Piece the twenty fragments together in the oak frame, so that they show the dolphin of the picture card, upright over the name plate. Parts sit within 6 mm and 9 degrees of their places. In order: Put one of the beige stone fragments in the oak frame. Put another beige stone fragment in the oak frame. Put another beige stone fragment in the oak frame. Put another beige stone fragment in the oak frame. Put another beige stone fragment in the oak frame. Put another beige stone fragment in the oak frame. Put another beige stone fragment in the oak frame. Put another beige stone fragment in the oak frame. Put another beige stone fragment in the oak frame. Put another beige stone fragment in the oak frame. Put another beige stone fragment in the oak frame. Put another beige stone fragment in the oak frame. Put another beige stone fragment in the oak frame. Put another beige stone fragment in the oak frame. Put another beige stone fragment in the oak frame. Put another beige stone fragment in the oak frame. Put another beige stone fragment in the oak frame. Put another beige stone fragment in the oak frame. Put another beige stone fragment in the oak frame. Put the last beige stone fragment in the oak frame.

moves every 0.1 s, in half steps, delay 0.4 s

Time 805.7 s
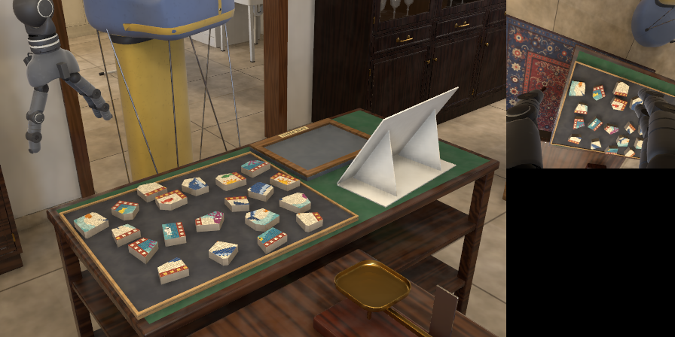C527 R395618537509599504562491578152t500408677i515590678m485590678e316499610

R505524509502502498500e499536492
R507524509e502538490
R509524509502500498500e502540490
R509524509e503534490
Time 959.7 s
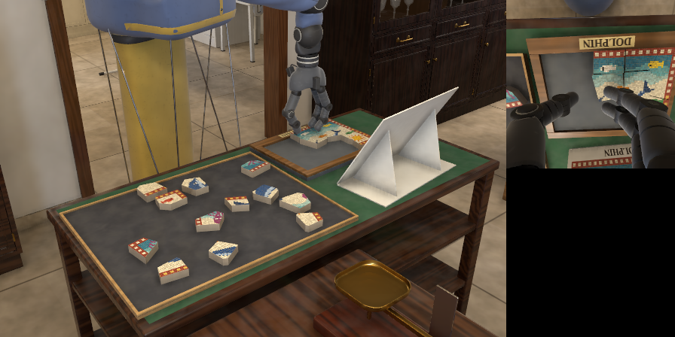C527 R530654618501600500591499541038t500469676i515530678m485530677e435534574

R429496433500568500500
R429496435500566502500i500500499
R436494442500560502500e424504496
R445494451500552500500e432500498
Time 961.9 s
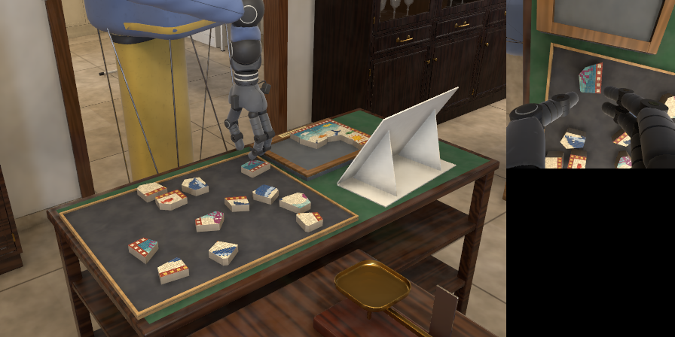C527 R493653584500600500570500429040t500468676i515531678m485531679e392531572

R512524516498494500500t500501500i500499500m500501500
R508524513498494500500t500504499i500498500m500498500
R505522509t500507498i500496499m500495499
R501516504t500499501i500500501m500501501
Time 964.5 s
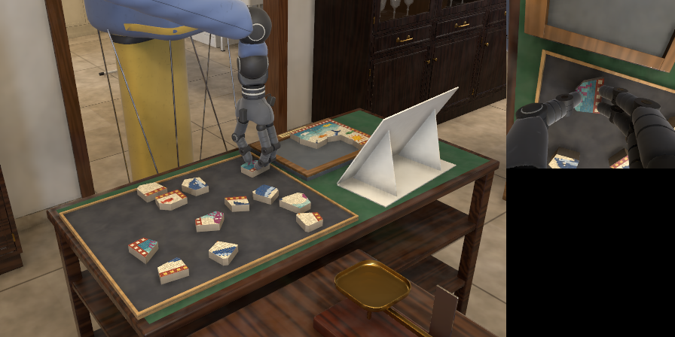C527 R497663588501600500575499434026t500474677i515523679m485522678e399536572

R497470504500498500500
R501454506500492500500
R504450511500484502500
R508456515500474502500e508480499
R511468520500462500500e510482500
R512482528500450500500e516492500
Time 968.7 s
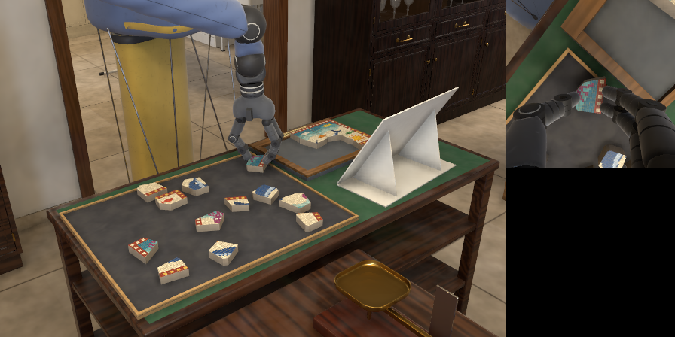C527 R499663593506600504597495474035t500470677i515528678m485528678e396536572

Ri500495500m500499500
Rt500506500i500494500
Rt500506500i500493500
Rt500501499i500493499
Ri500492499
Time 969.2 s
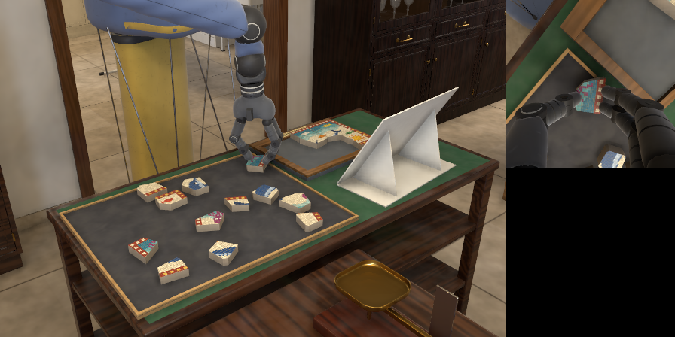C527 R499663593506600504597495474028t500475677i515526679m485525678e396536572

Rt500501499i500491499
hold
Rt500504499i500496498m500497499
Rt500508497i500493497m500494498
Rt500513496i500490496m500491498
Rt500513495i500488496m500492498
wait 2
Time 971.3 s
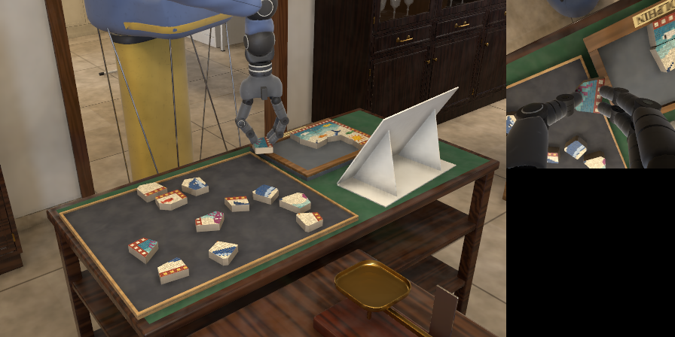C527 R504652601502600501596498529026t500475677i515524679m485523678e406529571

R517496533500436500500e530494503
R519496535500436500500e530494503
R517496535500436500500e532496505
R517496535500434500500e534492505
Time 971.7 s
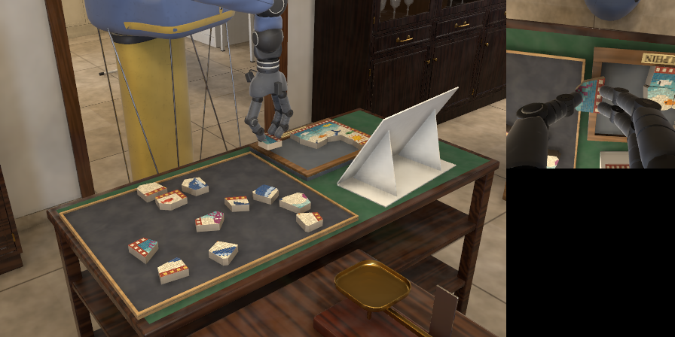C527 R508652608500600500571500571026t500475677i515524679m485523678e415527572

R517496533500436500500
R519494533500436500500
R517500535500436500500
R517500535500434500500e533498507
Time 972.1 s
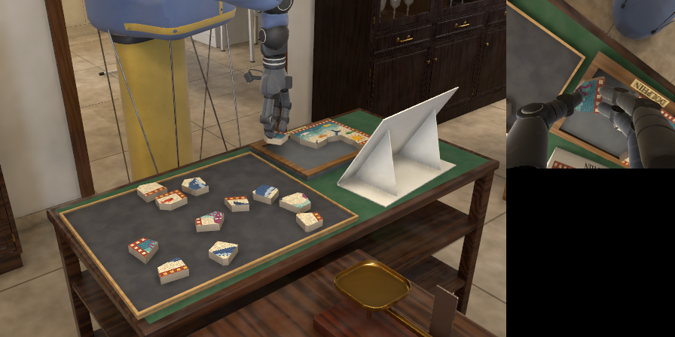C527 R512652615500600500528500596026t500475677i515524679m485523678e422526572

R517502535500436500500e535492507
R516504531502442500500
R514508526502450500500
R509512522500462500500
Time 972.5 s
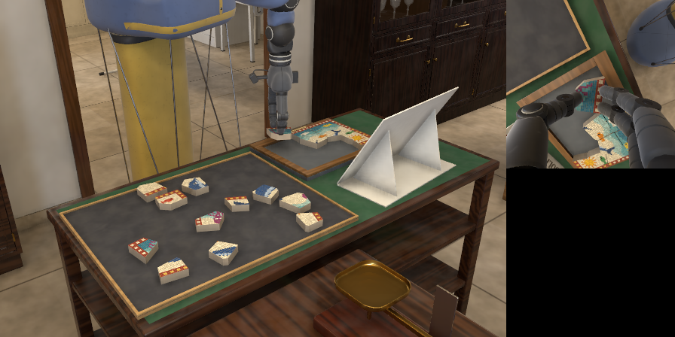C527 R516652621500600500479500598026t500475677i515524679m485523678e430524574

R507510517500472498500
R504506513500480498500
R501504508500488500500
hold
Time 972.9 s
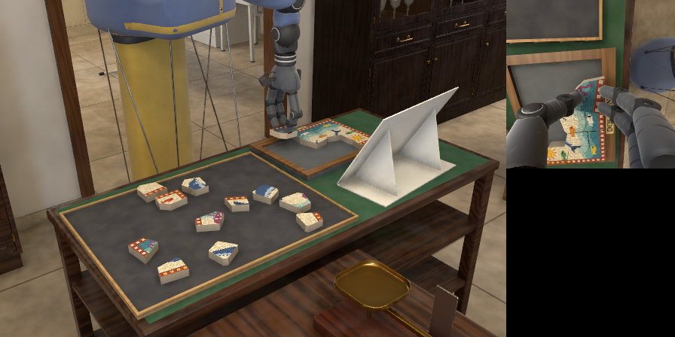C527 R519655627499600500444499583026t500475677i515524679m485523678e437524575

hold
hold
R500498502
R502500502498498500500
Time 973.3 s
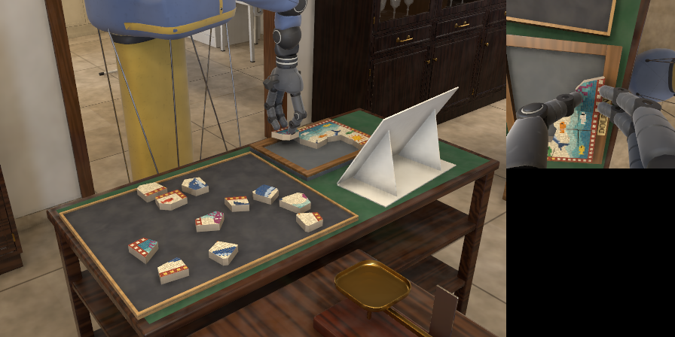C527 R520656628500600501436499577026t500475677i515524679m485523678e439525575

R502504502
R499506504
R499506504
R500506502
R500508502
R500508502
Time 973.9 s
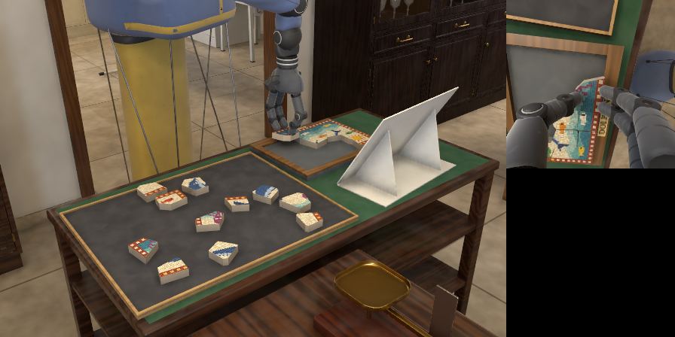C527 R520657628500600500436500577026t500475677i515524679m485523678e439526575

R500506502e500504500
R500506502e500504500
R501506504e496504497
R501502506
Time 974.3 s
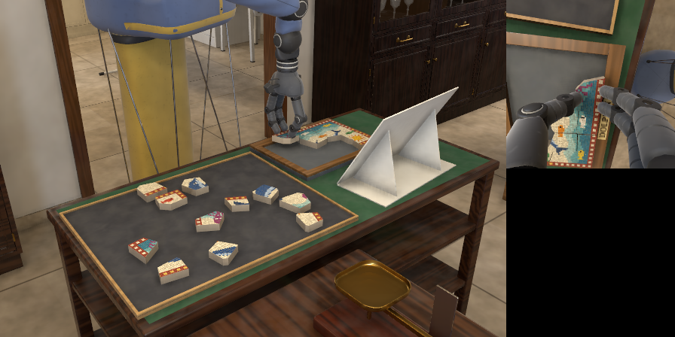C527 R520660628500600500436500576026t500475677i515524679m485523678e440527575

R503500509
R501502508
R501498506
hold
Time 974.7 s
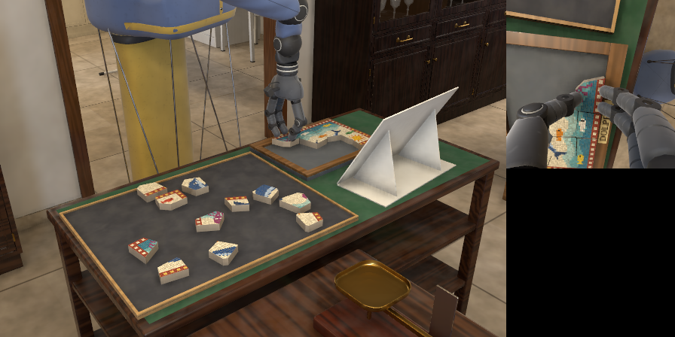C527 R521662628500600500436500577026t500475677i515524679m485523678e441527576

R501498504t500511496i500489496m500494498
Rt500505498i500495498m500498499
Rt500499500i500502499m500503500
Rt500496500i500504499m500505500
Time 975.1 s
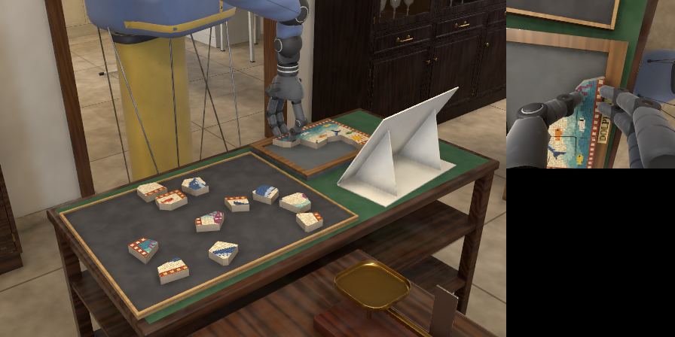C527 R521662629500600500436500577026t500475677i515524679m485523678e442528576

Ri500504499
Ri500503500
hold
hold
hold
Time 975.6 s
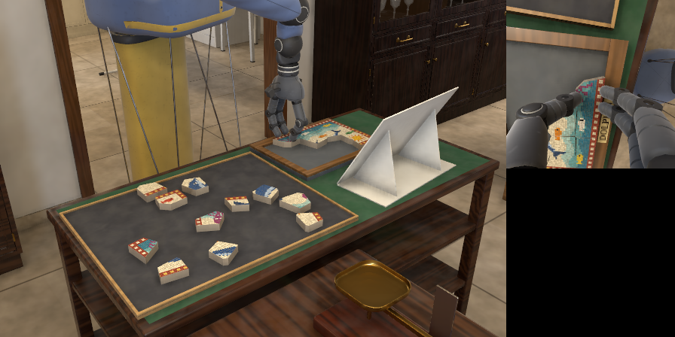C527 R521662629500600500436500577031t500473677i515526678m485526678e442528576

hold
R498486502t500498500i500502500m500502500
R498474500500502500500
R496466489500508500500
R492466474500514500500
R485470451500526500500
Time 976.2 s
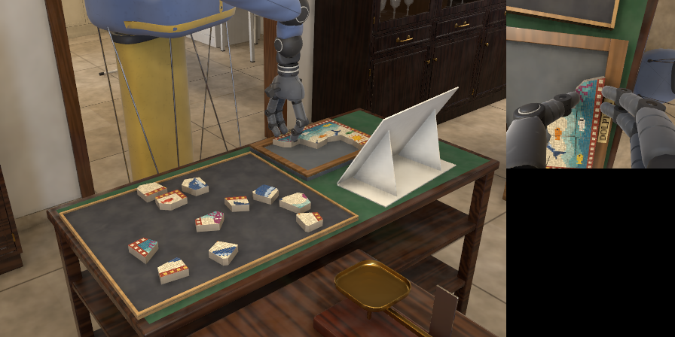C527 R521661629500600500436500577035t500470677i515528678m485528678e442528576

R480478430500538500500
R473488409500552500500e425496485
R468494392500562500500e423500488
R467498384500564500500e425508490
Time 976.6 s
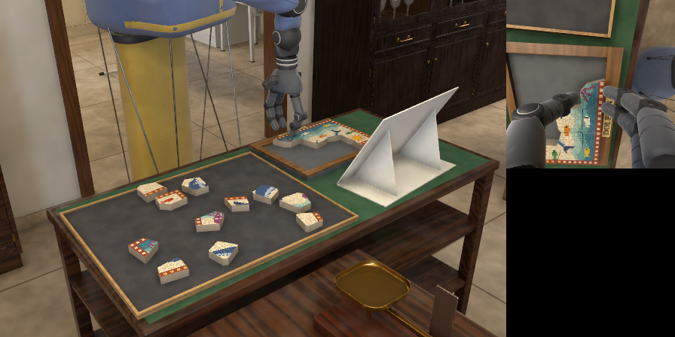C527 R519655623500600500445500584038t500469677i515530678m485530678e434525574

R467498384498564500500e427510491
R469494384498564500500
R465500383498564502500
R467498386498564502500
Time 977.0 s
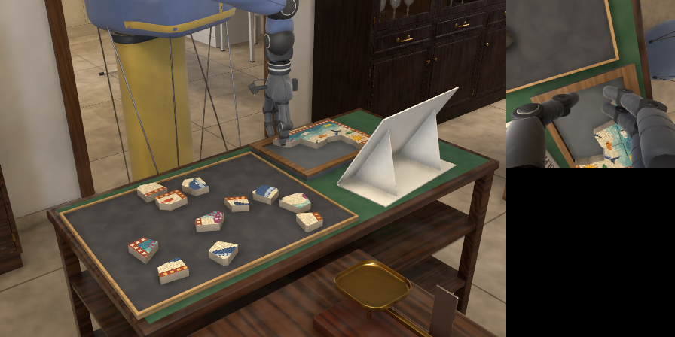C527 R512654600500600501486499599038t500469677i515530678m485530678e418525572

R467496384498564500500e458506500
R467498384498564500500e466504499
R468496382498564500500e474512500
R467494384498564502500e488510500
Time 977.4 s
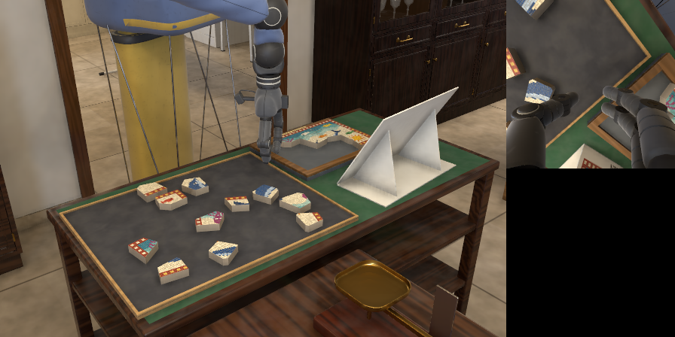C527 R504654574500600501534499594038t500469677i515530678m485530678e405526571

R467496384498564502500e496510499
R469494384496564499500e498510500
R467496386496564499500e504514499
R465496383498564502500e521516497
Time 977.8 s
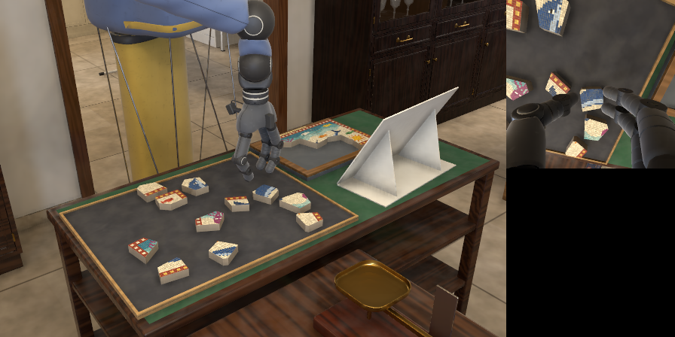C527 R496654548500600502574499567038t500469677i515530678m485530678e399528571

R467496386498564502500e533518499
R469496384496564501500e540522500
R469494386496562499500e549520499
R473494399496556499500
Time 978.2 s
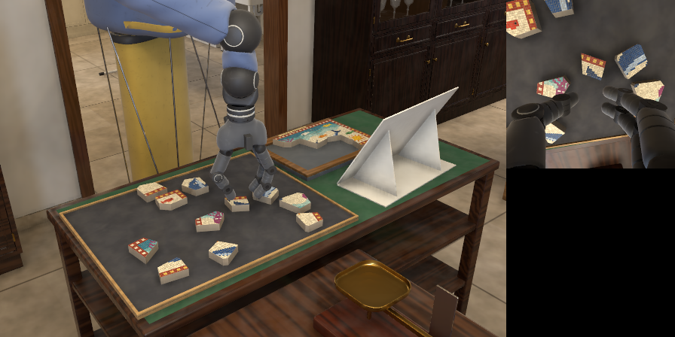C527 R488654522500600501597499524038t500469677i515530678m485530678e399529571

R475492411496550501500
R482494433498540502500
R487492452498528500500
R490492470496518501500
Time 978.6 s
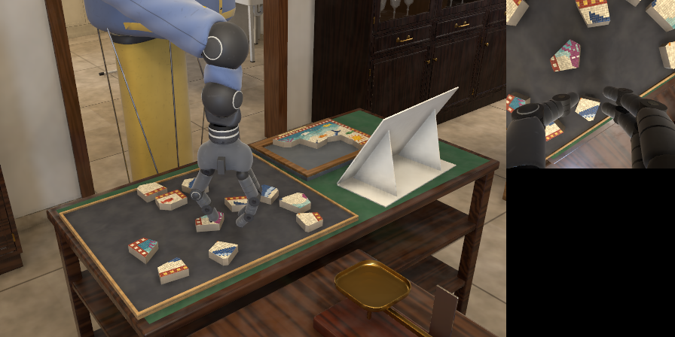C527 R481653497501600501597500477038t500469677i515530678m485530678e407533571

R494494485496510501500
R499494496498504500500
hold
hold
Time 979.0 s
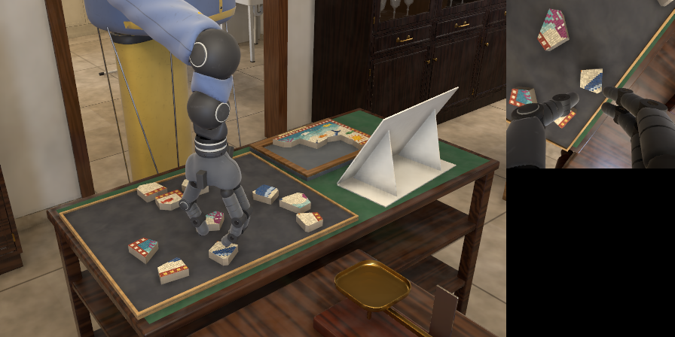C527 R477653485500600501589500455038t500469677i515530678m485530678e416536572

hold
hold
hold
R497496506
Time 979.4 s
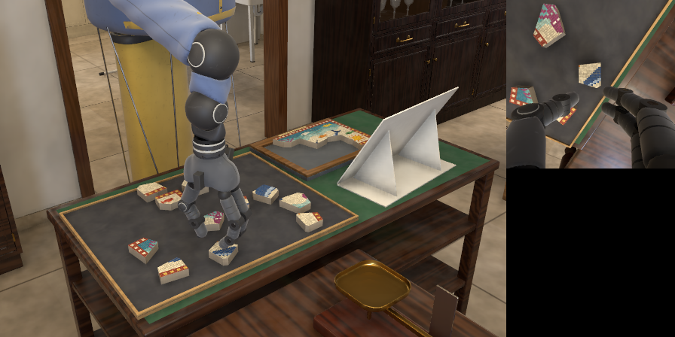C527 R477653484500600500589500453038t500469677i515530678m485530678e417536572

hold
hold
hold
R502504512t500502500i500499500m500499500
R505512521t500505498i500496499m500497499
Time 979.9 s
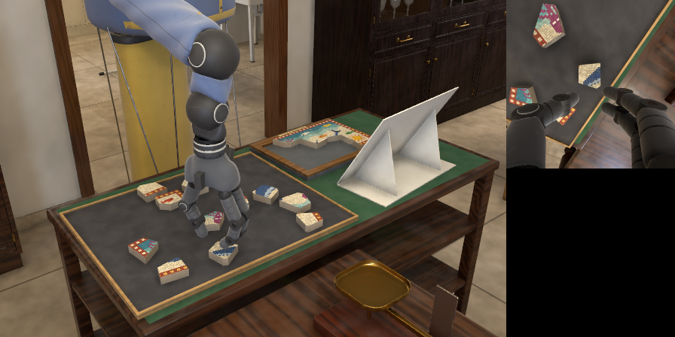C527 R477653484500600500589500454038t500469677i515530678m485530678e417536572

R508518528t500502500i500499500m500499500
R511520532t500505498i500496499m500496499
R512524530t500500501i500499500m500500501
R509524524t500504499i500496499m500497499
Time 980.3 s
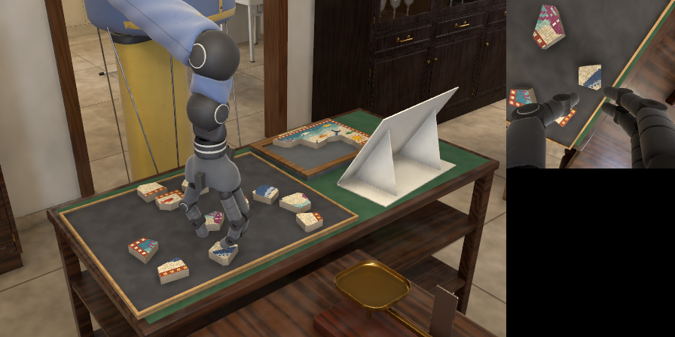C527 R477655486500600500589500454036t500470676i515529678m485529678e416537572

R504520515t500497501i500501501m500501501
R501516508
R499510504t500497501m500501501
R497504504
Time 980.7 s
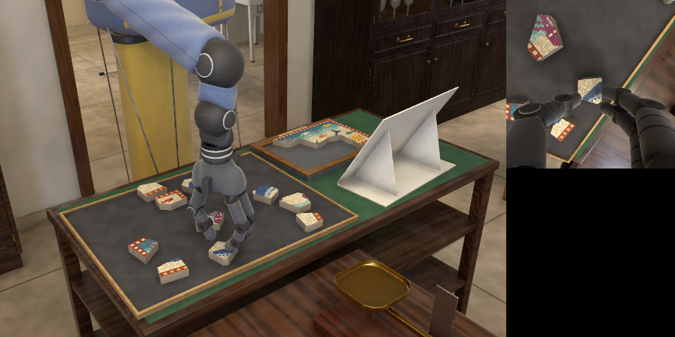C527 R480660491500600500589500454031t500473676i515526677m485527678e414539572

Ri500501500
hold
hold
Rt500505500i500495500m500494500
